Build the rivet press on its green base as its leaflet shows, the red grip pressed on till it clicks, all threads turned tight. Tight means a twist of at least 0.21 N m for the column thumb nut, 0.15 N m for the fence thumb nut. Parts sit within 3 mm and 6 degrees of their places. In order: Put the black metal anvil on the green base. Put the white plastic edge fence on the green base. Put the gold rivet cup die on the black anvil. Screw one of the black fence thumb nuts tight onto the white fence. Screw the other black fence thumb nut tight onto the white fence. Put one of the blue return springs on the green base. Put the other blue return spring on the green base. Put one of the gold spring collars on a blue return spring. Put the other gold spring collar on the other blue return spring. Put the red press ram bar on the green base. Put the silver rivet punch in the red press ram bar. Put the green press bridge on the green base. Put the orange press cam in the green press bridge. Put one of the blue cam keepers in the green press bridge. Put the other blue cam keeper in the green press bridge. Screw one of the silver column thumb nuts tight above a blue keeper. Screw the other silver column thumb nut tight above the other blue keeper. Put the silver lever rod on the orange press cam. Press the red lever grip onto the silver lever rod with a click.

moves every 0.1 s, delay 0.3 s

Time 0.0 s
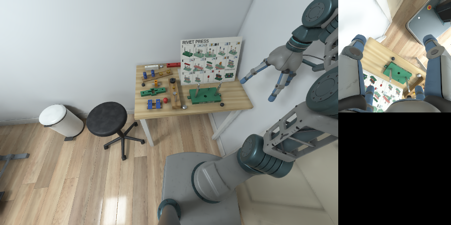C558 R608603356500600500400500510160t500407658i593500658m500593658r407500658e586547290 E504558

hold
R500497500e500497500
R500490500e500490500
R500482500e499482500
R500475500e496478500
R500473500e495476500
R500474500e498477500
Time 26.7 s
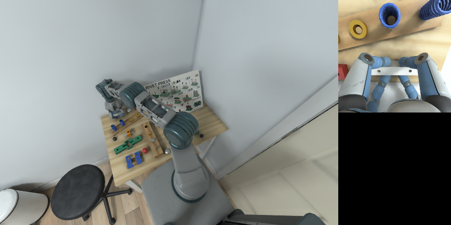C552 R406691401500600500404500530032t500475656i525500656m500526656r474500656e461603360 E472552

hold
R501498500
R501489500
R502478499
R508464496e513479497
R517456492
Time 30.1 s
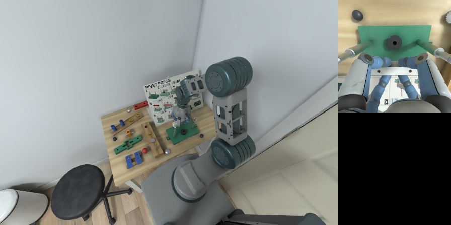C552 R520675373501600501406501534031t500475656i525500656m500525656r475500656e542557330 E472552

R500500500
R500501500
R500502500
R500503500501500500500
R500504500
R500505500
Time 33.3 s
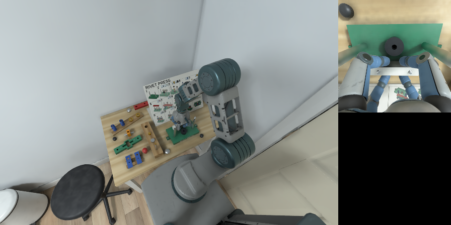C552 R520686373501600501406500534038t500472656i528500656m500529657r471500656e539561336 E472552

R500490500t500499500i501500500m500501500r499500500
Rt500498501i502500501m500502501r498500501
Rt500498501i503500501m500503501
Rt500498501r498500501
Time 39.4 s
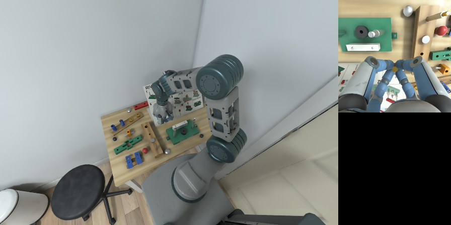C552 R498659368499600500406499533013t500485657i516500657m500516657r484500657e540552322 E472552

R539507489
R530525491
R522540493
R514547496e491512519
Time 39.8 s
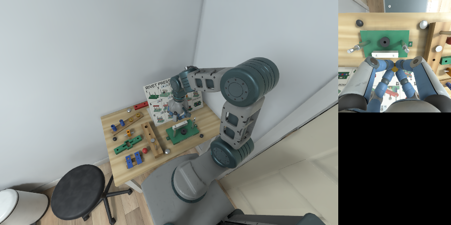C552 R517655364499600501406499533013t500485657i516500657m500516657r484500657e550549313 E472552

R507545498
R503535499
R500524500
R499512500
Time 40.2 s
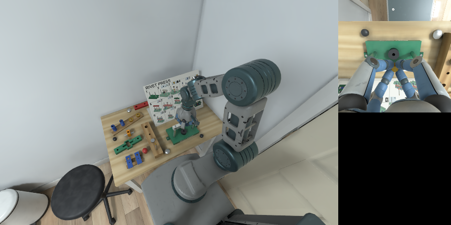C552 R526671362500600500406500533013t500485657i516500657m500516657r484500657e548553320 E472552

hold
R500500500
hold
hold
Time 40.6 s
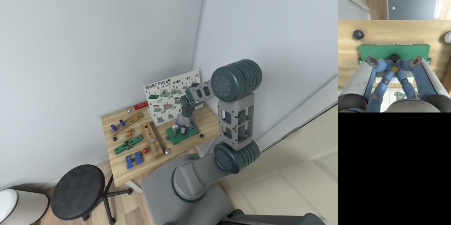C552 R526680362500600500406500533013t500485657i516500657m500516657r484500657e545555324 E472552

R500500500
R500501500
R500502500
R500504500
R500505500
R500505500
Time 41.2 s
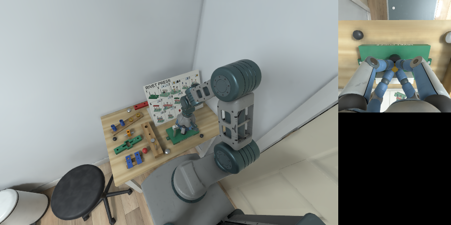C552 R526680362500600500406500533013t500485657i516500657m500516657r484500657e545556325 E472552

R500505500
R500505500
R500504500
R500504500
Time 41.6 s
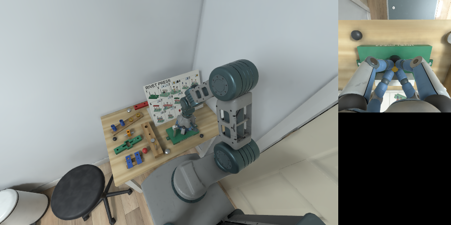C552 R526682362500600500406500533013t500485657i516500657m500516657r484500657e544557326 E472552

R500504500
hold
R500500500
hold
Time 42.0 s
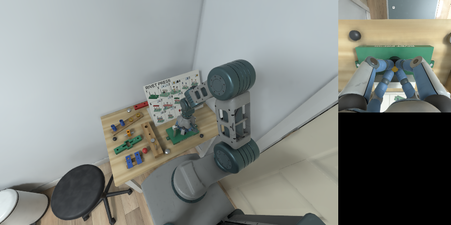C552 R526684362500600500406500533013t500485657i516500657m500516657r484500657e544557328 E472552

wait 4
Rt500506498i489500495m500489495r511500495
Rt500502499i496500498m500496498r504500498
Rt500499500i501500500m500501500r499500500
Rt500497500i503500500m500503500r497500500
Rt500495500i505500500m500505500r495500500
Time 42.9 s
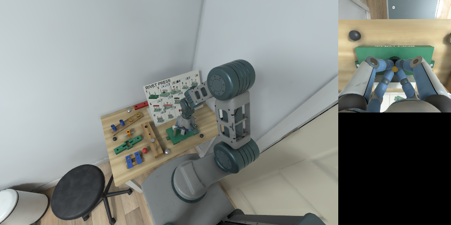C552 R526684362500600500406500533013t500484657i516500657m500517657r484500657e544557328 E472552

Rt500488500i512500500m500512500r487500500
Ri514500500m500510500
Ri509500500m500506500r493500500
Rt500498500i502500500m500502500
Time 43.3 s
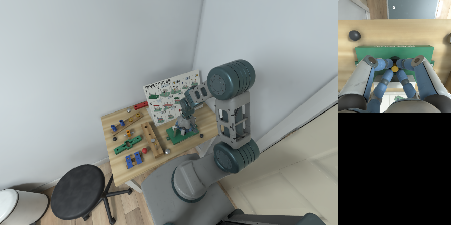C552 R526684362500600500406500533026t500478657i522500657m500523657r478500658e544557328 E472552

hold
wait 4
R500498500
R500492500
R500483500
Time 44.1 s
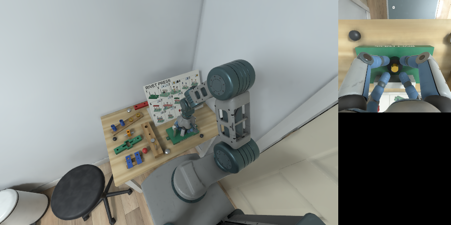C552 R526684362500600500406500533039t500471657i529500657m500529657r471500658e544557328 E472552

R501470500500498500500
R503459499500496500500
R507453498500495500500
R512452498500493500500
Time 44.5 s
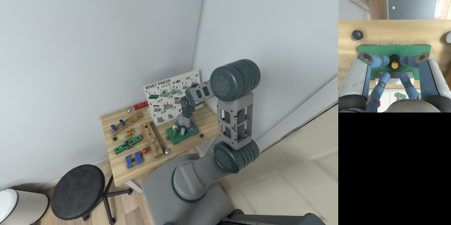C552 R526677362500600501405500532039t500471657i529500657m500529658r471500658e547554322 E472552

R521458497499492500500
R530467495499492499500
R540483494500492499500
R545500494500492500500
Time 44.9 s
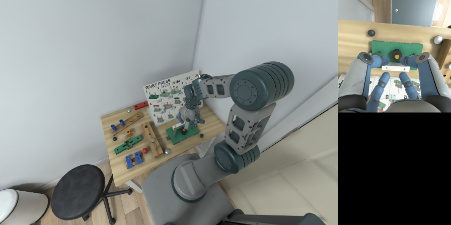C552 R531658361499600501403499523039t500471657i529500657m500529658r471500658e555549308 E472552

R543519494499492500500
R536533495499492499500
R526543496500492499500
R517547497500492499500
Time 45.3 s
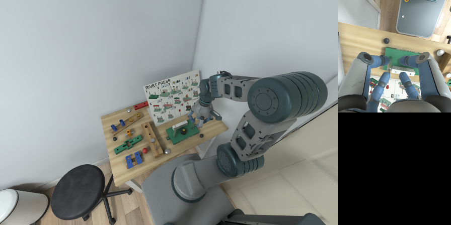C552 R548657358499600501401499512039t500471657i529500657m500529658r471500658e560548301 E472552

R510547498500493500500e500516535
R505545500501495500500e499518535
R502535499501497500500e498515528
R500524500e498512520
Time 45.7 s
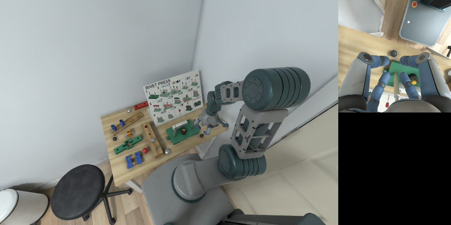C552 R557675356499600499400499500039t500471657i529500657m500529658r471500658e561552314 E472552

R499512501
R500504500
hold
hold
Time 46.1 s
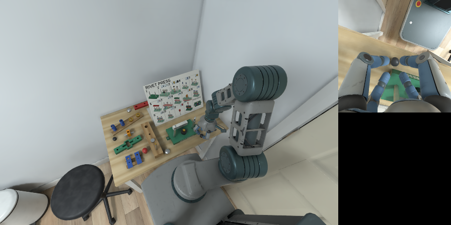C552 R557686356499600500400499497039t500471657i529500657m500529658r471500658e560557323 E472552

hold
hold
R500507499
R500515499500500499500
R500518499
